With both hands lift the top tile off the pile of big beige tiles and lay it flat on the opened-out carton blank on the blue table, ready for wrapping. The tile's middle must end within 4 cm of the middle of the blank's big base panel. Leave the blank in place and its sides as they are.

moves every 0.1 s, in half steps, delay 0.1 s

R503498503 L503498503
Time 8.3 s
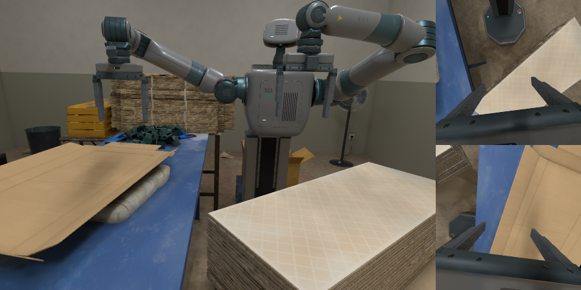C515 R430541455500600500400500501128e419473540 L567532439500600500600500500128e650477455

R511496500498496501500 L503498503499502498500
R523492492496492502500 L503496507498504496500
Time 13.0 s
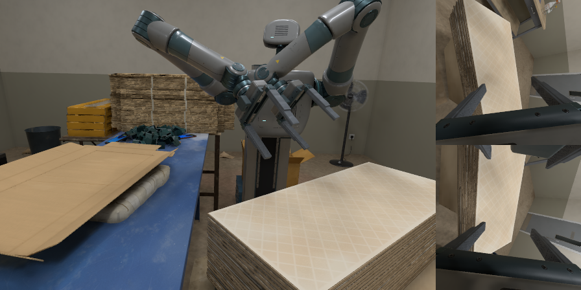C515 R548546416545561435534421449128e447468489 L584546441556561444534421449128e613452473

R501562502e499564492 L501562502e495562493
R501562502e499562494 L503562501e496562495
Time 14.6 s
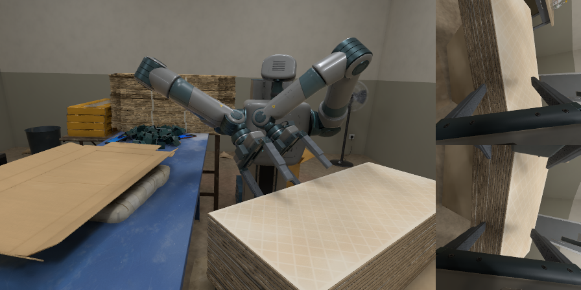C515 R548583416545561435534421449128e447505488 L584583441556561444534421449128e613489472

R503528501e502534505 L503528501e505538502
Re503518503
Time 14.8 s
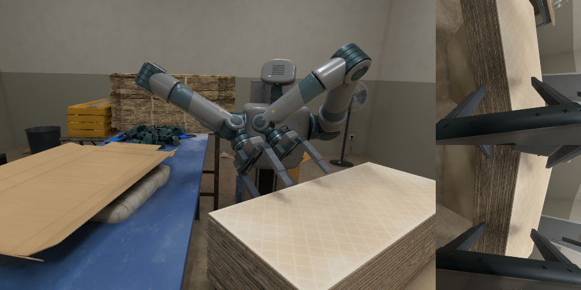C515 R548587416545561435534421449128e447509488 L584587441556561444534421449128e613493472

hold
hold
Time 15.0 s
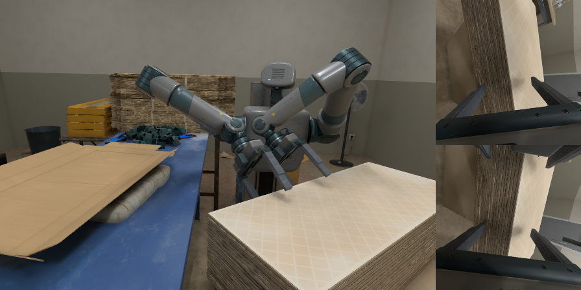C515 R548589416545561435534421449128e447511489 L584589441556561444534421449128e614495473

hold
R505512496501498502500 L503512497
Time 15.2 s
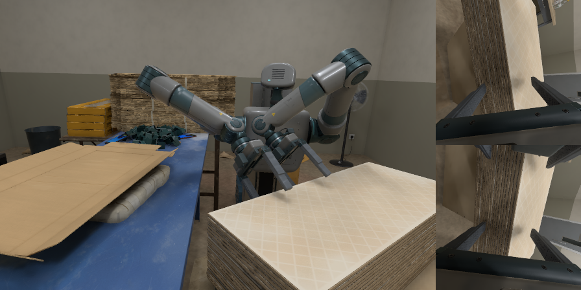C515 R548589416545561435534421449128e448511489 L585589441556561444535421449128e614495473

R507522490 L505520491
R510532487 L509532485
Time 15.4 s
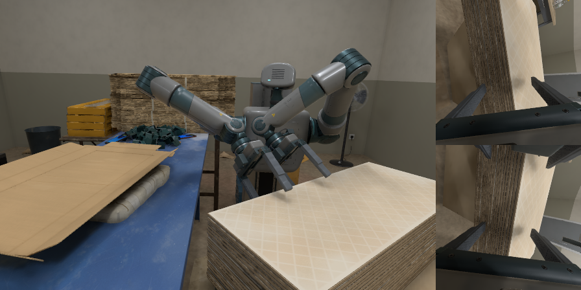C515 R548590416545562435534421449128e448511489 L585590441556561444534421449128e614496473

R509538485 L509536485497500499500
R507536490 L507536490
